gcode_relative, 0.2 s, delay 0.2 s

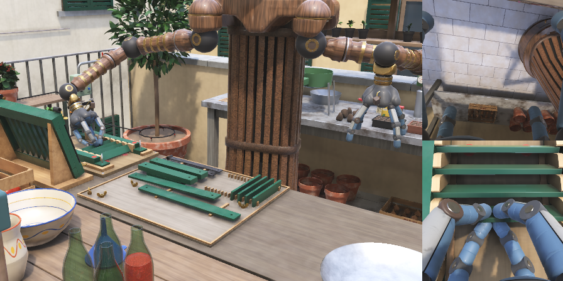R 389 -649 50, 18 62 -77, 56 -71 -44, 12, tips 0 -16 178, 15 -1 178, -2 16 179, -17 1 177. L 395 548 245, 0 0 -100, 63 -77 0, 195, tips 0 110 179, 110 0 179, 0 -110 179, -110 0 179. Base. Camera 2086 582 728, -89 -35 -31, -37 93 1

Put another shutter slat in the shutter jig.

T1 G91 G1 X0.0 Y-0.3 Z0.5 A0.0 B0.0 C0.0 S11.5
T1 M100 (thumb) 1.0 -5.1 2.9
T1 M100 (index) 6.0 -4.1 3.0
T1 M100 (middle) -4.1 7.0 3.9
T1 M100 (ring) -5.0 4.1 2.0
